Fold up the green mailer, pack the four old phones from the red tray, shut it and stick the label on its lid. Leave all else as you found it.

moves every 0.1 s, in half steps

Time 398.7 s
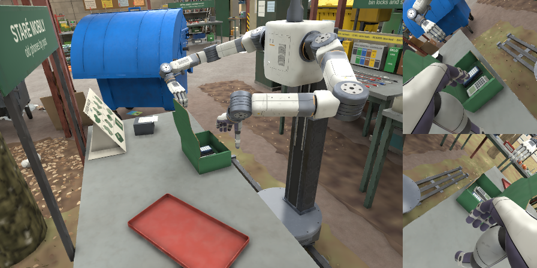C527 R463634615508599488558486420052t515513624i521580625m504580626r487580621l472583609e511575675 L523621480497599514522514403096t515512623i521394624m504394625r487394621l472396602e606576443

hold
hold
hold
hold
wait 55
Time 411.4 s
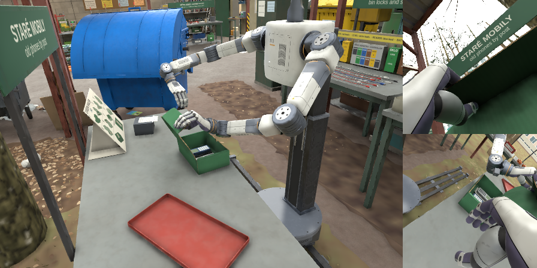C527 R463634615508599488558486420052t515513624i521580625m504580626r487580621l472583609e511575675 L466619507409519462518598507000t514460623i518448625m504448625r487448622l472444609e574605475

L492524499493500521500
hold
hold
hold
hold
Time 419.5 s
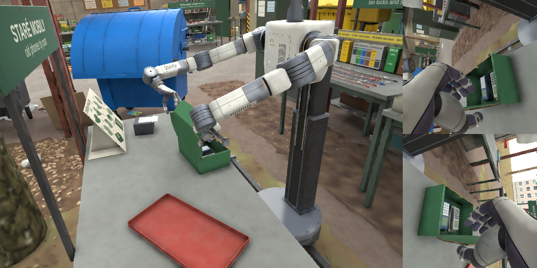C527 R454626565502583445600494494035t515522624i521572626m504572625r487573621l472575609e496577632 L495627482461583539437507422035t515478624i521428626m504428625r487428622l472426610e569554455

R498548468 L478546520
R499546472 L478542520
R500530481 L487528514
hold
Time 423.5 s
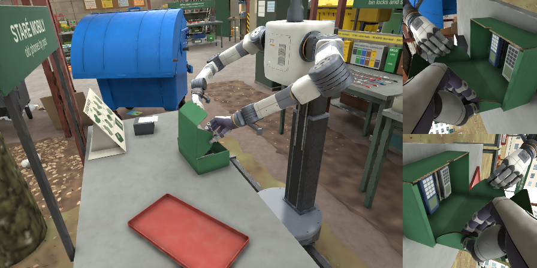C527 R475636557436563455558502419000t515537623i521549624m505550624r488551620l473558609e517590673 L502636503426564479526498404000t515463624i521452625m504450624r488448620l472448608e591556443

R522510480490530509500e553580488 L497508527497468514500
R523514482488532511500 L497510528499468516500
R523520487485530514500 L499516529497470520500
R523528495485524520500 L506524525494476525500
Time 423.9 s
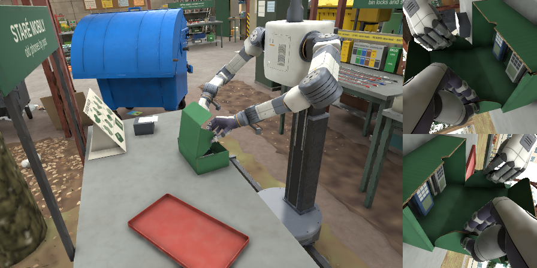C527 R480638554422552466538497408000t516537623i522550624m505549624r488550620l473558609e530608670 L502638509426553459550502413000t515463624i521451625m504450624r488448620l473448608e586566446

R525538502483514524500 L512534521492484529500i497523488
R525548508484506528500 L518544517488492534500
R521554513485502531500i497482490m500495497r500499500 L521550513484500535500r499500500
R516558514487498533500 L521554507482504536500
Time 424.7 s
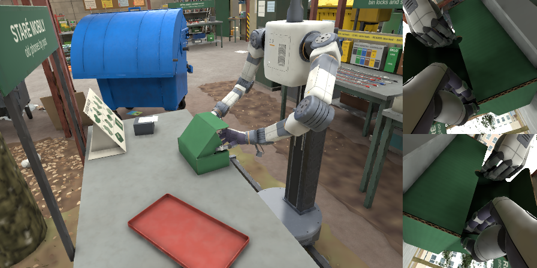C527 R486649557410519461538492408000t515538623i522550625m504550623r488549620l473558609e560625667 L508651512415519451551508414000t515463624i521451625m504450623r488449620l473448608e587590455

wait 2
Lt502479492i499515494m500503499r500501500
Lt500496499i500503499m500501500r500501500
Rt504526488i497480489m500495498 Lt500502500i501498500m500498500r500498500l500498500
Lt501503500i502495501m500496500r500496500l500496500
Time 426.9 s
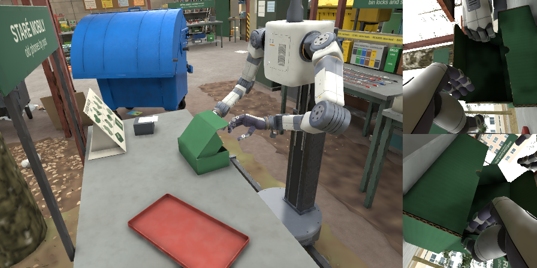C527 R486650557410518461538492408000t515538623i520550624m504550624r488549620l473558609e561625666 L529638518421532448561536430044t515483625i521424626m504424625r488423621l473421609e600594452

L527464494534486505500e520502496
L524464498532484505500e513504500
L516466503532484505500e509512505
L503468509532486505500e499516510
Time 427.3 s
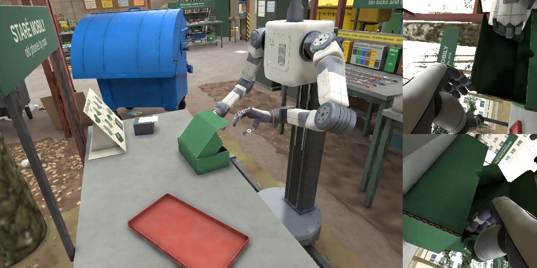C527 R486650557410518462538492408000t515538623i520550624m504550624r488549620l473558609e561625666 L535630517425542449566554448044t515483625i521424626m504424625r488423621l472422609e604595452

Rt504525489i499478488m501496499 L489468515534486505500
L471470522534484505500
L458472530532484505500
L446472535532486505500
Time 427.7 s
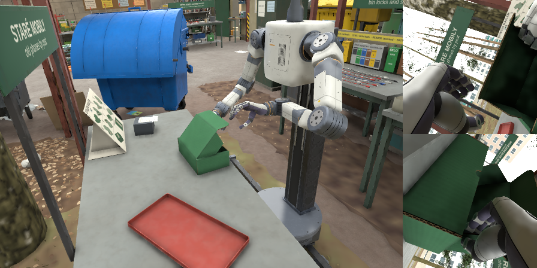C527 R486650557410518462538492408000t515537623i520550624m505550624r488549620l473558609e561625666 L531624521429552452569567471044t515483625i521424626m504424625r488423621l472422609e599601457

L440474535534486505500e444528547
L438474534533486507500e444526549
L439472532532486506500e449524550
L441474531532486505500e453522552
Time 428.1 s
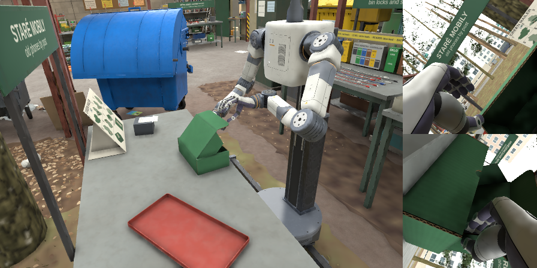C527 R486650557410518462538492408000t515537623i520549624m505550624r488549620l473558609e561625666 L519619529431560459567574495044t515483625i521424626m504424625r488423621l472421609e588607467

L441474531534486505500
L440478528534486505500
Rt502516494i499486493m500498499r500498499 L449492525530486504500
Rt500503499i500498499m500499500r500499500 L471520518520490503500
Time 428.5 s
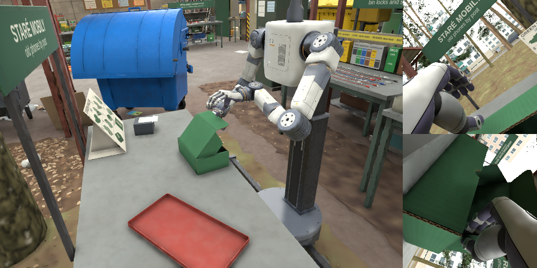C527 R486650557410518462538492408000t515537623i521549624m505550625r488549620l473558609e561625666 L505614536434568468564573524044t515483625i521424626m504424625r488423621l472421609e579611478

R513502506t500498500i500502500m500502500r500502500l500502500 L490536511509496503500
R549494523t500497500i498504500m500504500r500504500l500504500 L501526504e505504504
R569482545t501494500i499510501m500514502r500514502l500508500 L502512501
R548470571t501490500i500514501m500512500r500510500l500508500 L504512501500500500500
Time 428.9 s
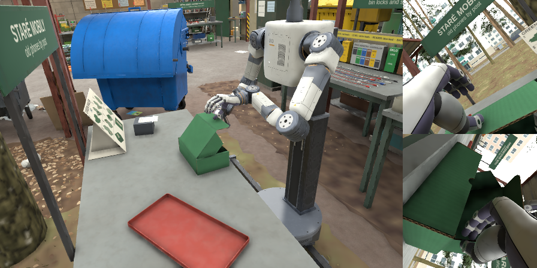C527 R494648561410519462538492408007t515532623i520554625m505555625r488554621l473562609e569623672 L504619537433568470562573528043t515482624i521424626m504424625r488423621l472421609e580613481

R506464589501500498500m500511500r500509500 L504520501
R474464595502502494500t500498500r499506500 L501526503
R458472581504504489500t500502501 L500524500t500503500
R451484551505508479500i500501500
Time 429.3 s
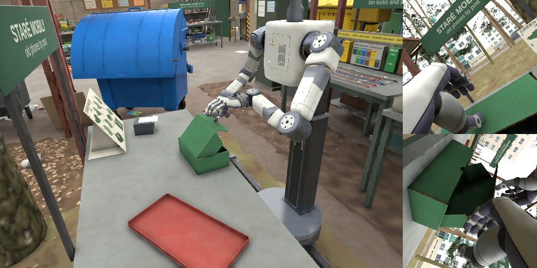C527 R491641580410524463536492407024t515526624i521565625m505566625r488565622l473568609e567610688 L505624538433568470562573528041t515480624i521424626m504424625r488423621l472421609e582615481

R451496521508510469500 Lt501504500
R453504501510510465500l500501500 Lt500504500
R454508493510510463500 Lt500504500
R454510491510510463500m499500500
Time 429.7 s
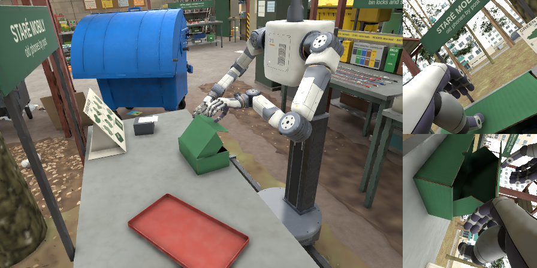C527 R482642582416547471527490404023t515528625i521565625m505566625r487566622l473568609e551603690 L505624538433568470562573528043t515482624i521424626m504424625r488423621l472421609e582615481

R456508492510510465500 Lt500504501
R455510489510508463500
R454510487512506464500e418466474
R450512485512504464500e421470465
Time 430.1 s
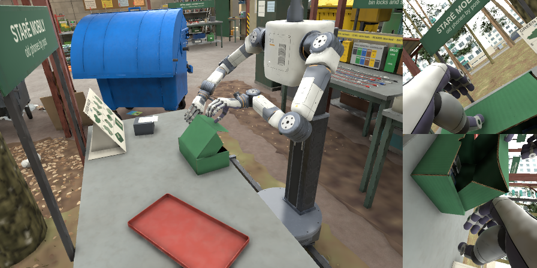C527 R473645580430569481519492402023t515528625i521565625m504566625r487566622l473568609e534596685 L505624538433568470562573528044t515483625i521424626m504424625r488423621l472421609e582615481

R451512481512500464500e426476458
R451512477512498464500
R450512473512496464500
R450514468510492463500
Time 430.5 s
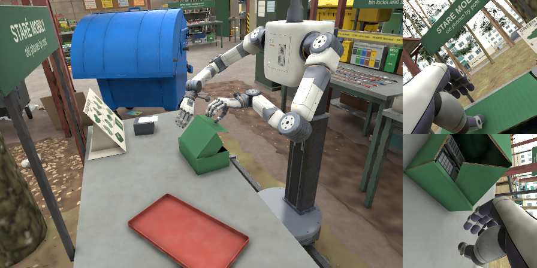C527 R463649576451586488518497402023t515528625i521565625m504566625r487566622l473568609e519592675 L505624538433568470562573528044t515483625i521424626m504424625r488423621l472421609e582615481

R453514465510488463500
R453514465512488466500 Lt499503500
R453516463512488466500
R455518459512486466500 L500502500
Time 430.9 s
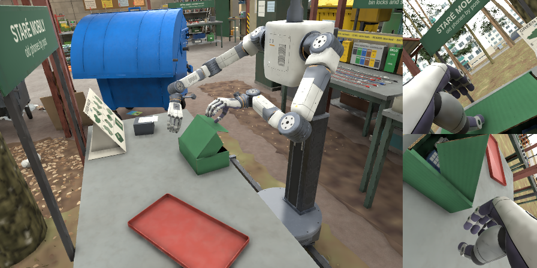C527 R455652570472596492526500403023t515528625i521565625m504566625r487566622l473568609e508593656 L505624538433568470562573528044t515483625i521424626m504424625r488423621l472421609e582615481

R462518451511488468500 Lt500502500
R474518440511490472500
R485520432510492476500
R507518422505494485500
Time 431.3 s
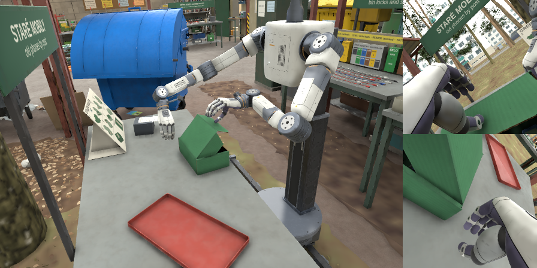C527 R449656556497600499535500406023t515528625i521565625m504566625r487566622l473568609e501591626 L505624538433568470562573528044t515483624i521424626m504424625r488423621l472421609e582615481

R530516411
R542516407503500499500
R546516408
R547514429e511508472
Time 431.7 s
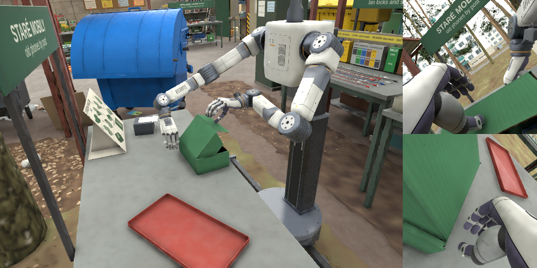C527 R457659537500600500536500407023t515528625i521565625m504566625r487566622l473568609e503592610 L505624538433568470562573528044t515483624i521424626m504424625r488423621l472421609e582615481

R549512460e507514511 Lt500501500
R534508486
Lt499501500
Lt499501500
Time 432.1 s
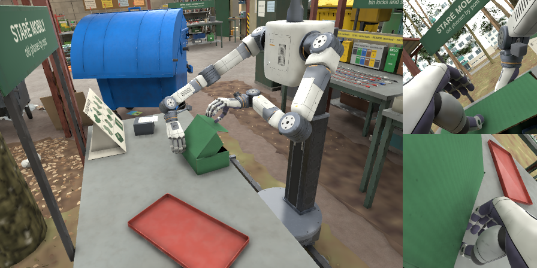C527 R464661532500600500536500407023t515528625i521565625m504566625r487566622l473568609e504594612 L505624538433568470562573528044t515483624i521424626m504424625r488423621l472421609e582615481

hold
hold
hold
R502500501
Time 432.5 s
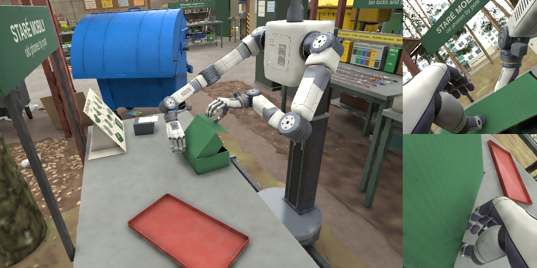C527 R464661532500600500536500407023t515528625i521565625m504566625r487566622l473568609e504594612 L505624538433568470562573528044t515483624i521424626m504424625r488423621l472421609e582615481

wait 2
R500500500
Lt499501500
hold
L498506499t499500500
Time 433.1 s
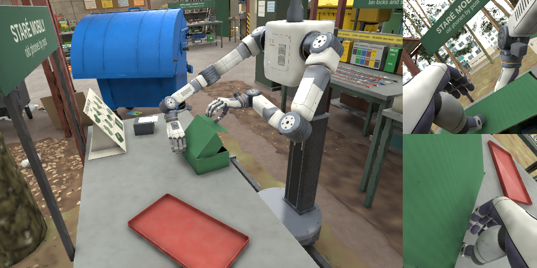C527 R465661532500600500536500407023t515528625i521565625m504566625r487566622l473568609e504594612 L505624538433568470562573528044t515483624i521424626m504424625r488423621l472421609e582615481

L499516496500502500500
L500526494
L496530492
L492532493e503498497
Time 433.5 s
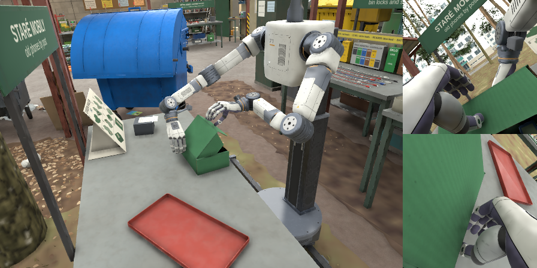C527 R465661532500600500536500407023t515528625i521565625m504566625r487566622l473568609e504594612 L504629537433568471562573528042t515481624i521424626m504424625r488423621l472421609e584616480

L489532494t499503500e501498498
L489530494e503500499
L490532492t499503500e504504501
L490532492
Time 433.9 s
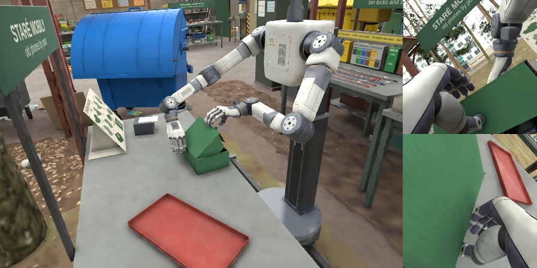C527 R465661532500600500536500407023t515528625i521565625m504566625r487566622l473568609e504594612 L503634537433568471562573528044t515483624i521424626m504424625r488423621l472421609e584616481

L491532495
L493532496
L494532498
L498532499
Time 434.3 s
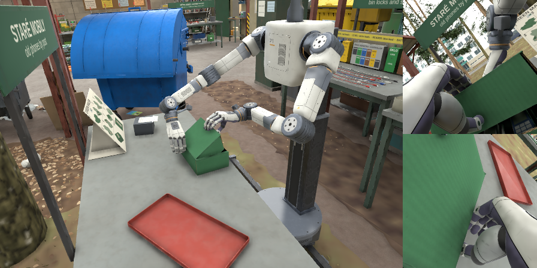C527 R465661532500600500536500407023t515528625i521565625m504566625r487566622l473568609e504594612 L502641536433568471563573528045t514484624i521424626m504423625r488423621l472421609e585617481

L502532501
Ri501501500 L504530501t500500501
L502522501r500501500l500501500
L500514500t501495500i500503500m500501500r500505500l500505500e498498499
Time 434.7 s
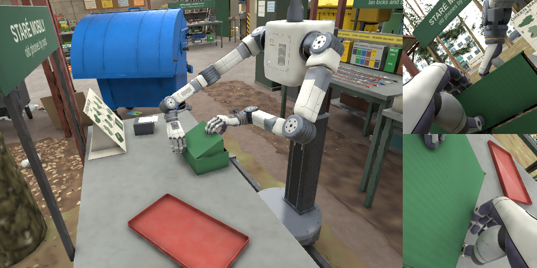C527 R465661532500600500536500407023t515528625i521566625m504566625r487566622l473568609e504594612 L503646537433568471563573528047t514485625i521423626m504423625r488424621l472422609e587619483

Lt501491499i500504500m500502500
Lr500502500l500504500
Li500504499
Lt501493499
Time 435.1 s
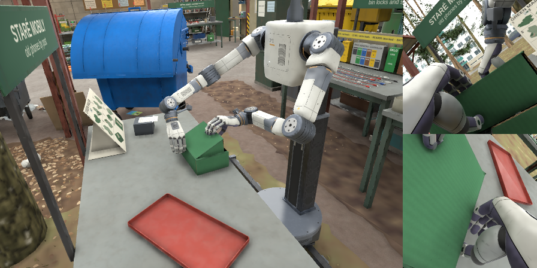C527 R465661532500600500536500407023t515528625i521566625m504566625r487566622l473568609e504594612 L503646537433568471562573528044t514483624i521424626m504424625r488425622l472427609e586618483

L504500499502500494500t501496500i500502500m500501500r500501500
L516492503508502482500t501498500
Ri500500501 L523486508513502468500t500499500i500501500
L519490506514502465500m500501500r500501500
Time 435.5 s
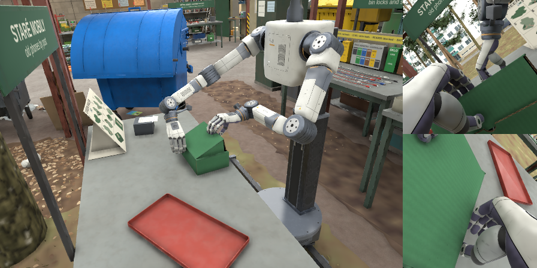C527 R465661532500600500536500407023t515528625i521566626m504566625r487566622l473568609e504594612 L506644538444580476573560531044t515482624i521423626m504423626r488425622l472427609e587618481

Ri500499500 L511498504515500463500t500501500i500501500r500498500l500495500e492492493
L506502502517500463500i500501500e487490496
L503506503517500463500m500502499
L504512501515500463500i500502499l500498500
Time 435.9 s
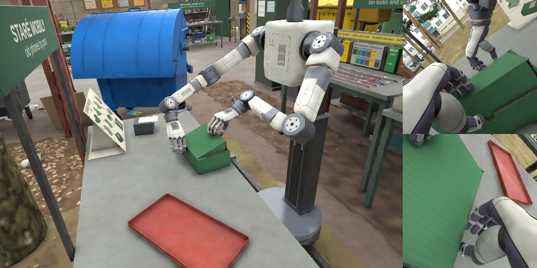C527 R465661532500600500536500407023t515528625i521565626m504566625r487566622l473568609e504594612 L508645538464592485585539536045t515483624i521423626m504422626r488423622l472422609e585616480

L506518502514500465500i500502499
L504522501513500467500m500503499
L504524501512500470500m500504499e491496501
L502526501509500480500e494498500
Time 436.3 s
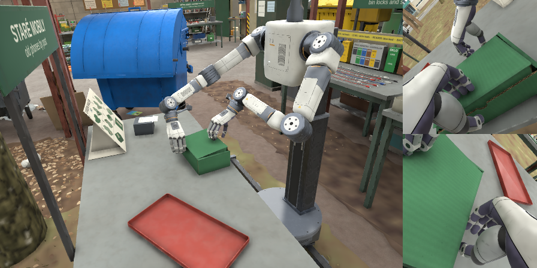C527 R465661532500600500536500407023t515528625i521565625m504566625r487566622l473568609e504594612 L510650539489599495591512539044t515483624i521424625m504423625r488423622l472421609e584616481

L502526501506500489500i500500501m500504500
L502520501
L500512500
L500508500m500498501
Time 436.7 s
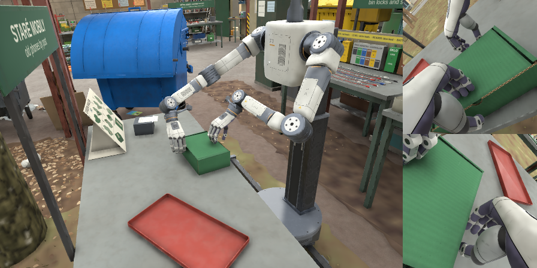C527 R465661532500600500536500407023t515528625i521565625m504566625r487566622l473568609e504594612 L511653539492600497592509539043t515483624i521424626m504426625r488423622l472421609e584616481

hold
Lm500498500
hold
Li500500499m500498500
Lm500499500
R496484501 L499488497498504499500t500495500i500506500m500505500r500505500l500505500
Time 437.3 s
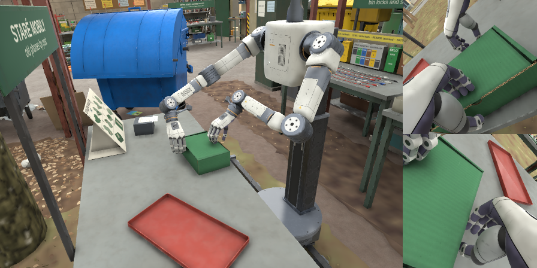C527 R465661532500600500536500407023t515528625i521565625m504566625r487566622l473568609e504594612 L511654539492600497592509539044t515483624i521424625m504424625r488423622l472421609e584616481

R489442507 L495458490498512499500i500504500m500505500
R482410521497504501500t500495500i500506500m500505500r500506500l500505501 L491440482500520500500t500495500i500504500r500505500l500505500
R481408544491512501500 L490456473500530500500t500495500i500505500m500505500r500505500l500505500
R483428568485520499500l500504500 L489480471500536500500t500496500r500505500l500505500e512458441
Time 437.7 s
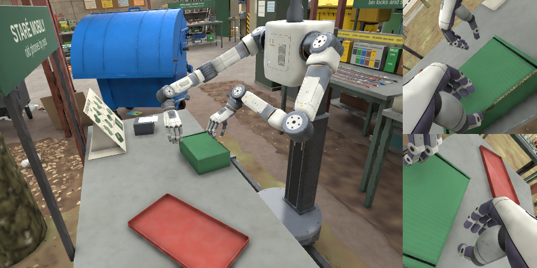C527 R461646536499600497533498405030t515525625i521570626m504569625r487570622l473572610e501590622 L509645536492600497596509525033t515477625i521429625m504429625r488429622l473427609e584611475

R488454587481528500500 L485492470501538498500t500496500i500504500m500505500r500505500l500505500
R489470595479532499500e524508635 L485494470501540498500t500495500i500505500m500505500r500505500l500505500
R490476598479532499500e533504627 L486494468500540500500t500495500i500505500m500505500r500505500l500505500
R491474596477532501500e542502620 L487494468500538500500t500495500i500505500m500505500r500505500l500505500
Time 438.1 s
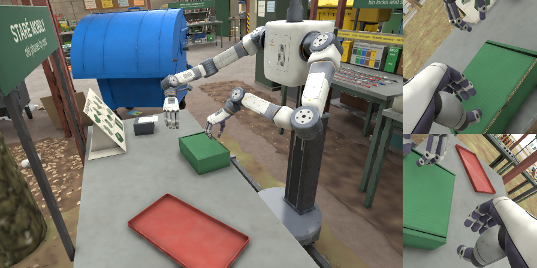C527 R459638553497599485514486402033t515523625i521571626m504571625r487572622l473573609e505591650 L507644530492600499600508500023t515473625i521434625m504435625r488435622l473433609e587602463

R491476594477532501500e549498611 L489494469500538500500t500495500i500505500m500505500r500505500l500505500
R490478594478534501500 L487496468500538500500t500495500i500505500m500505500r500505500l500505500
R488480591478534501500 L487496470501538498500t500495500i500505500m500505500r500505500l500505500
R490482587480532502500 L487496470501540498500t500495500i500505500m500505500r500505500l500505500
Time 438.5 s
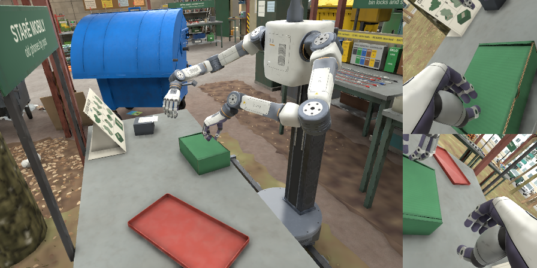C527 R456632574490595469488468406033t515523625i521571626m504571625r487572622l473574609e516590672 L504643523493600502595507469009t516466625i521441626m504442625r488442622l473440609e589593456

R489484583480532502500 L487496468500540500500t499495500i500505500m500505500r500505500l500505500
R486488578482534504500 L487494468500538500500t499495500i500506500m500505500r500506500l500505500
R486494573484536505500 L487494468501538498500t500495500i500505500m500505500l500504500
R484498566485536506500 L486496468501540498500t500497499i500502499m500501500
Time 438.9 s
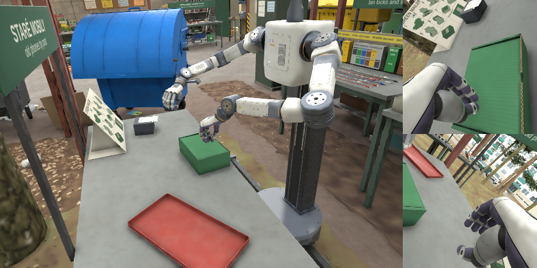C527 R453629591478589460466455417033t515523625i521571626m504571625r487572622l473574609e527586687 L501641516494600503582507443000t515460625i521447626m504448625r488448622l473446609e588584451

R483502562485536506500 L486496468500540500500t501486495i500508497m500504498
R484504554487534506500 L487496470500538500500t503475489i499514494m501507497
R483508545491532508500 L488496473500534500500t504469485i498518493m501509496
R484508535491530508500e492448516 L489494475500532500500t503480491i498513495m500505498
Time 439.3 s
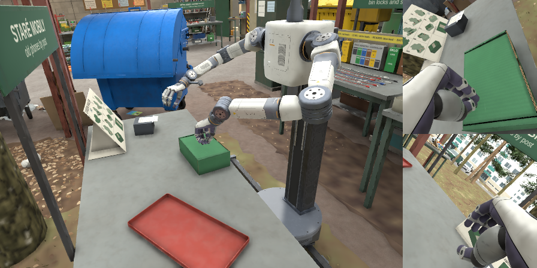C527 R449630603464584460450446432033t515523625i521571626m504571625r487572622l473574609e533580694 L498640510495600505564507423000t515454623i522449626m505450625r488449622l473447609e586581451

R483510532491530508500e482440511 L493496483500522500500t502490496i498508497m500503499
R479514537493534508500e487458506 L496498492500510500500t500501500i499503499m499500500
R479520537493538508500 Lt500502500i500502499
R480522535493540508500
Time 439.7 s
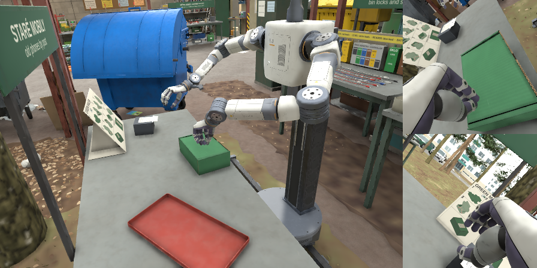C527 R444632610450579465438439450033t515523625i521571626m504571625r487572622l473574609e530572695 L497640507496600505556507417000t514457624i522448626m504450625r488449622l473447609e584581452

R479522531495538509500 Lt500498499
R477524530495538509500
R476522528495538509500
R477522526495538509500 Lm501501500
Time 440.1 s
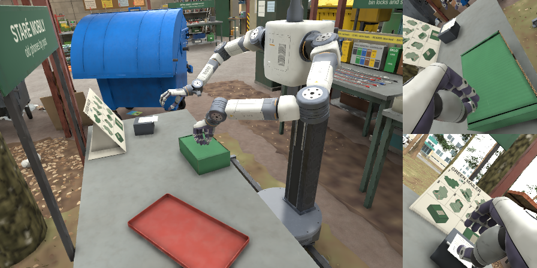C527 R439636617437575477431433471033t515523625i521571626m504571625r487572622l473574609e529577693 L497640508496600505556507417000t514457623i522448626m503450625r488449622l473447609e584581452

R477522526494538511500 Lt501498499
R476522528494538511500
R483514520496528507500
R493506508
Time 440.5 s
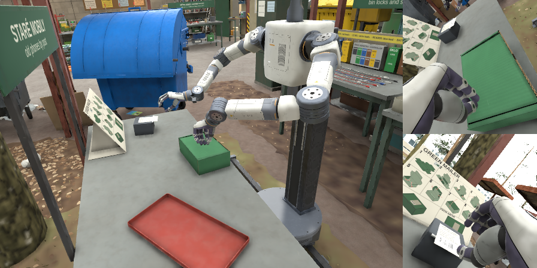C527 R434640622429570490431428491033t515523625i521571626m504571625r487572622l473574609e528585688 L497640508496600505556507417000t514457623i522448626m504450625r488449622l473447609e584581452

hold
hold
R499520502499500515500t500502500i500498500m500498500r500498500l500498500
R497540501497502527500t500505499m500499500
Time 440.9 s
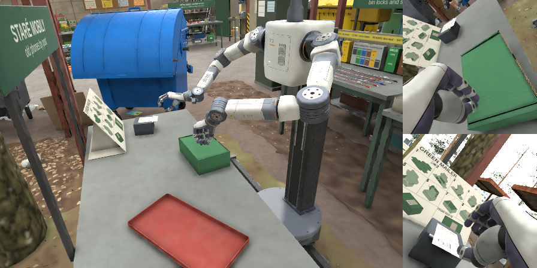C527 R433642623426567492434425493032t515523625i521571626m504570625r487571622l473573609e528587687 L498640508496600505556507417000t514457623i522448626m504450625r488449622l473447609e584581452

R498552499495500532500t500502500i500499500m501500500
R498550499497500533500i500499500m500499500
R494548498498500531500m500499500
R484542497497500527500t500499500 L500500500i499503499
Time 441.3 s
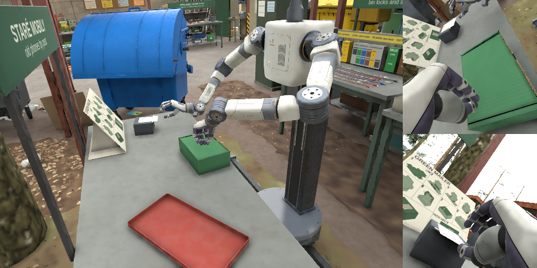C527 R432650623414550491450413495029t515525624i521569626m504569625r487570622l473572609e529600678 L497640508496600505556507417000t514457623i522448626m504450625r488449622l473447609e584581452

R472528497499500516500
R461514495
R457506496
R461506495
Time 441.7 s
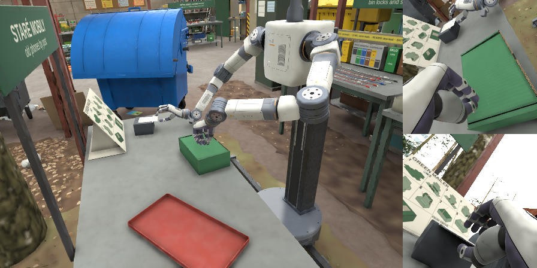C527 R425655622409541490459409496029t515525624i521569625m504569625r487570622l473572609e526606668 L497640508496600505556507417000t514457623i522448626m504450625r488449622l473447609e584581452

R477504499
R492502499
hold
R500498500t500505500i500495500m500495500r500495500l500495500 Li500502499
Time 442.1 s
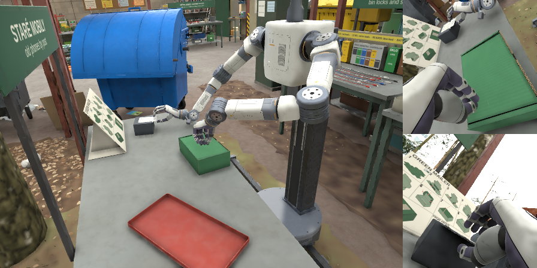C527 R421656622409541491459409496029t515525624i521569625m504569625r487570622l473572609e525607666 L497640508496600505556507417000t514457623i522448626m504450625r488449622l473447609e584581452

hold
Ri500494500m500495500r500494500l500495500
Rt500504500i500494500m500495500r500494500l500495500
Rt500504500i500494500m500495500r500494500l500495500
